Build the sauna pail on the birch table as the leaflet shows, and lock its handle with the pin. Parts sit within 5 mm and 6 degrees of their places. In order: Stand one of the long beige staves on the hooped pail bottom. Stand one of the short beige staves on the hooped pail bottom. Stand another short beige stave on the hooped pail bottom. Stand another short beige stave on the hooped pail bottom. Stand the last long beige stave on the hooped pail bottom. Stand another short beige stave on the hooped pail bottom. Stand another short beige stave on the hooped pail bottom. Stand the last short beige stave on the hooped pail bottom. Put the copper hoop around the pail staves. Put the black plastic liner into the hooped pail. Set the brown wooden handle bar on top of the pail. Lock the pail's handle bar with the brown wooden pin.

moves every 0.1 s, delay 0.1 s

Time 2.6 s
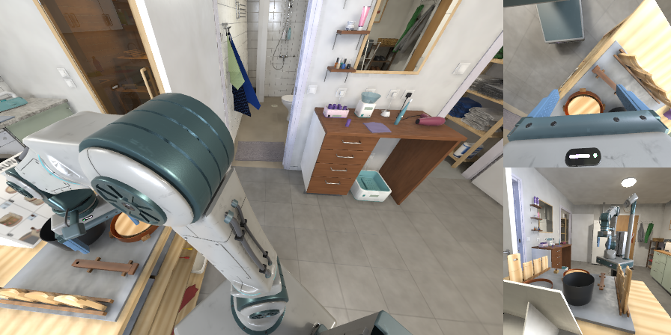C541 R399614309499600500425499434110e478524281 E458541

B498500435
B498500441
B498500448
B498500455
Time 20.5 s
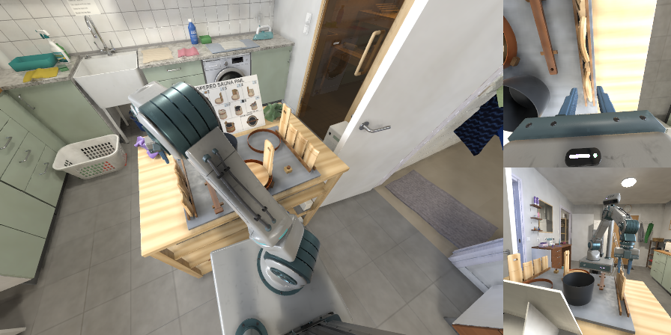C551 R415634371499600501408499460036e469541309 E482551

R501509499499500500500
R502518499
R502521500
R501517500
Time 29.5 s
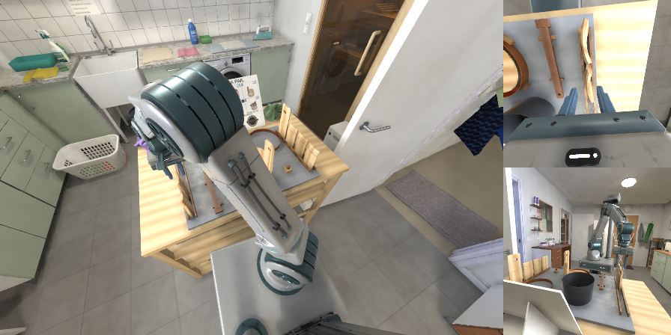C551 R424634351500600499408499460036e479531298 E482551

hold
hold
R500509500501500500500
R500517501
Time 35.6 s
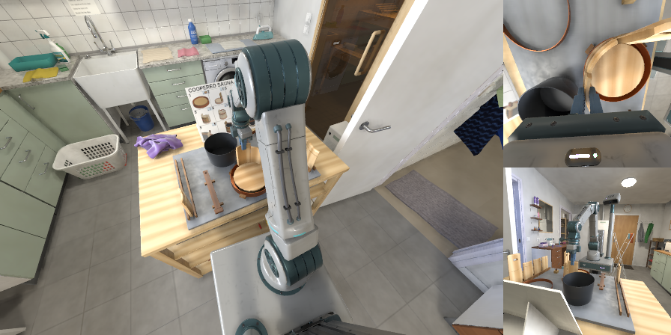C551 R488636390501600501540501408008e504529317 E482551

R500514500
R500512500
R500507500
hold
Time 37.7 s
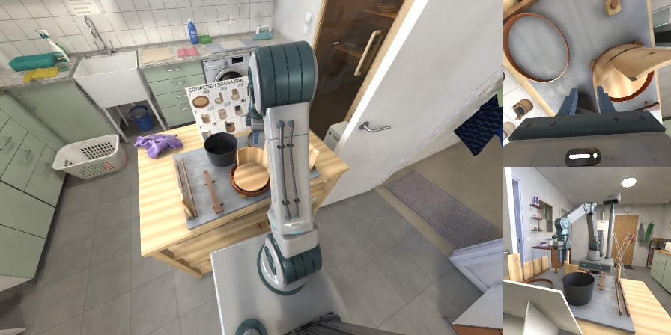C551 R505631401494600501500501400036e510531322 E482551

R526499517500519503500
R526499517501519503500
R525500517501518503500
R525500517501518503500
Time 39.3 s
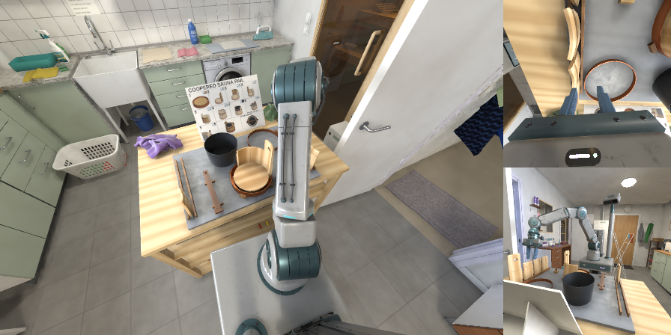C551 R550632430489597522411501455036e522544341 E482551

R514507509502509501500
R507505504
R502502501
hold
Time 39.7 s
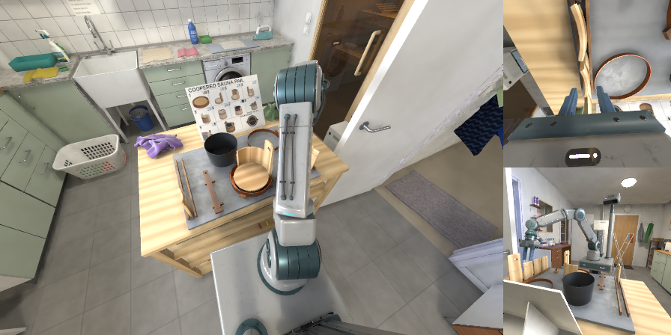C551 R553633432490597524408501460036e524545343 E482551

R500499500500501500500
hold
hold
hold
R500509499
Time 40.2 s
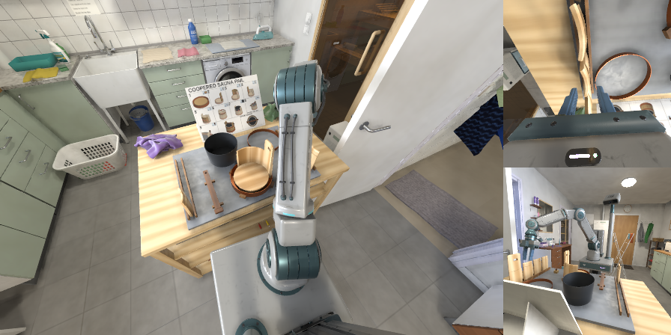C551 R553633432490597524408500461036e524545342 E482551

R500518498
R500521498
R500517499
R500510500
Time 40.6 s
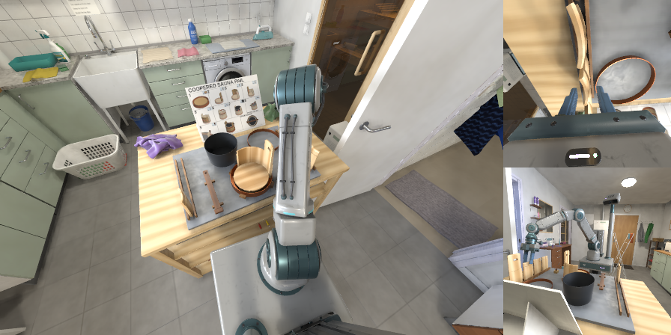C551 R553641431490597524408501461036e524547344 E482551

R500504500500500499500
hold
R499499500500500500464
hold
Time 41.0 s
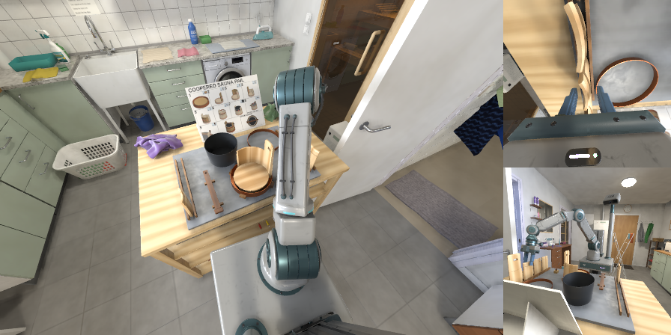C551 R553642431491597524408501461028e524547345 E482551

hold
hold
R500499500
R500491500
R500483500
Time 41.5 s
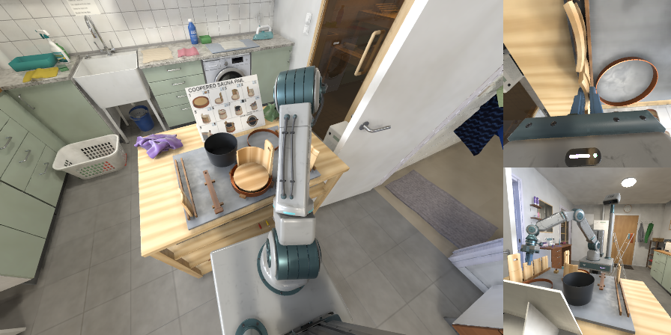C551 R553641431491597524408501461008e524547344 E482551

R500481499
R500485499e495497497
R500491500e496499499
hold
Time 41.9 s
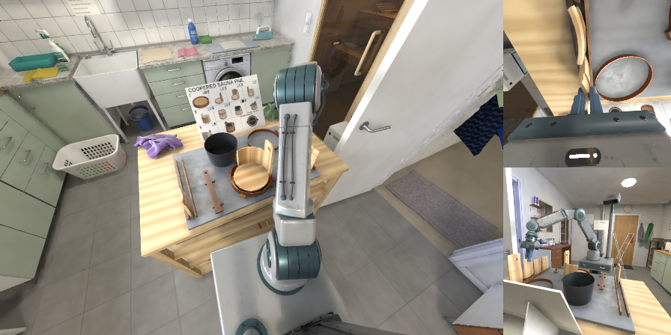C551 R553634431491597524408501461008e523545342 E482551

hold
R501500500
R499499499500501500500
R491494495500503500500
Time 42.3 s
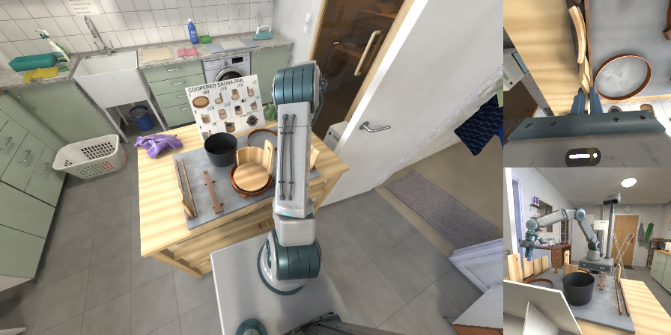C551 R553634431491597524408501461008e523545342 E482551

R482487489500505500500
R472479482500507500500
R465474477500509500500
R462472475499510500500
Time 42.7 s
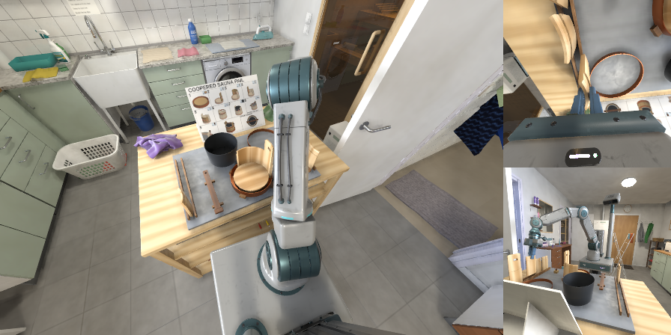C551 R542626424493596525404501471008e515537333 E482551

R462472475499511500500
R463472475499511500500
R462472475499511500500
R461472475499510500500
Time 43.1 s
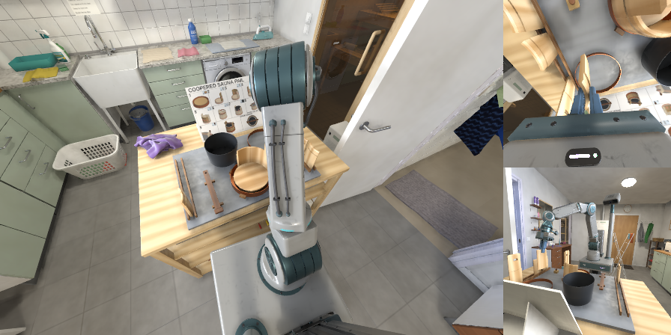C551 R527615415496597526401501484008e508529318 E482551

R461474475500510500500
R460479474500511500500
R458484473500512500500e493491470
R456492473499512500500
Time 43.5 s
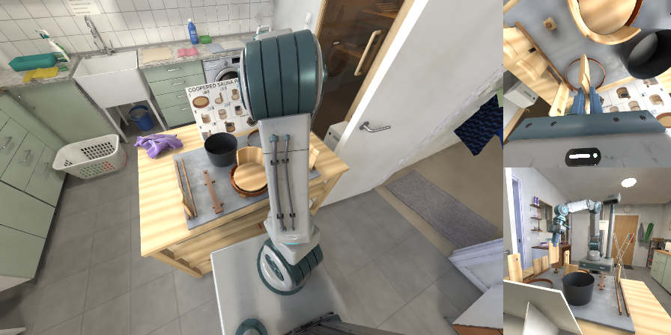C551 R510605405500597526400500500008e505524303 E482551

R456497472499513501500
R456499472500513501500
R456500471500513500500
R456504471500512500500
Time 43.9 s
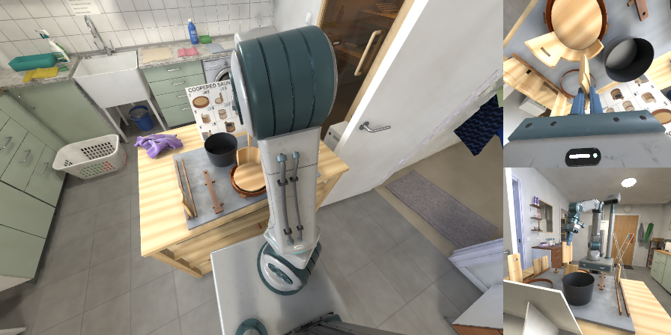C551 R491604393504597526402499519008e504522294 E482551

R457509473500512500500
R465522477500510501500
R473536482500508500500
R484543489500505500500
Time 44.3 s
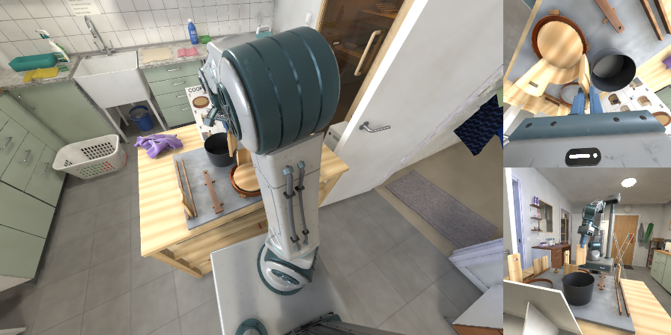C551 R473613382508597524406499535008e499522292 E482551

R494542493500503500500
R504533496500501501500
R509523497e492503503
R507511499
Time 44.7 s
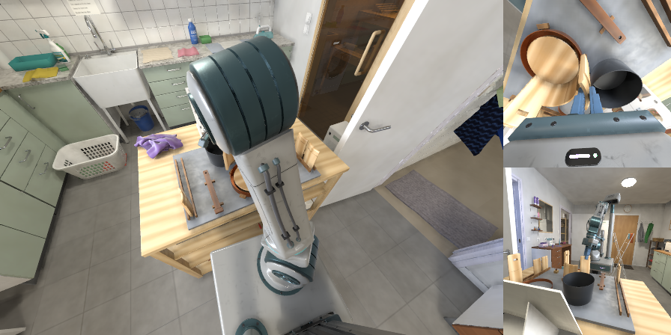C551 R473627380509597524407499538008e494524295 E482551

R502503499
hold
hold
R500500500
hold
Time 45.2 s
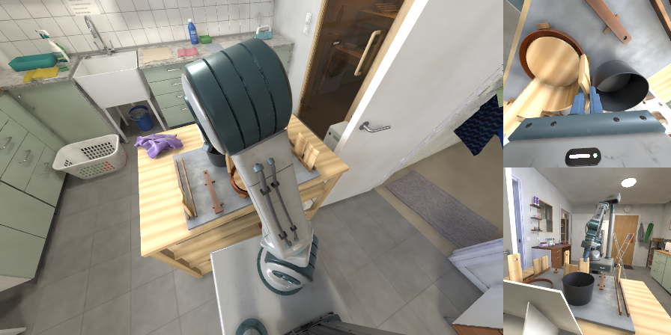C551 R474629379509597524407499538008e493524294 E482551

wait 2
R506503499
R511506498499501500500
R509510499
R503514500
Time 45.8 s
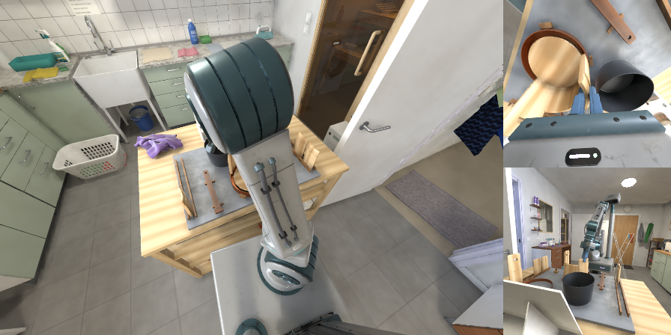C551 R477631379509597523408499538008e493525295 E482551

R500517500
R500518500
R501516500
R500515500
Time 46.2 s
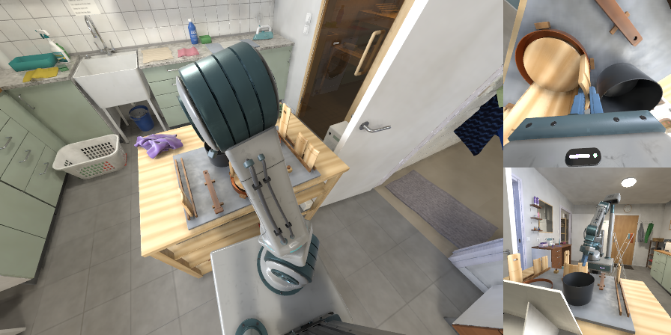C551 R477638379509597524408499538008e490526298 E482551

R500509499500500500500
R500503500
hold
hold
